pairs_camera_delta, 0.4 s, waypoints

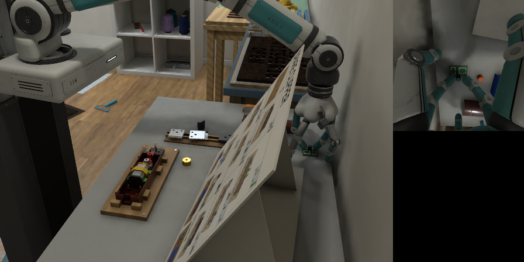R 303 38 1024, 0 87 50, -48 -44 76, 114, tips 0 -63 147, 112 -36 129, 9 13 147, -68 94 130, -15 -5 147. Base. Camera 1364, 0 -87 -50

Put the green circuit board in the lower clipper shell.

position x=+0 y=-1 z=+0 grip=-3 thumb thumb_x=+0 thumb_y=+0 thumb_z=+0 index index_x=+0 index_y=+0 index_z=+1 middle middle_x=-2 middle_y=-3 middle_z=+0 ring ring_x=-1 ring_y=+1 ring_z=-1 little little_x=+4 little_y=+1 little_z=+0 | base forward=+0 left=+0 turn_left=+0.0
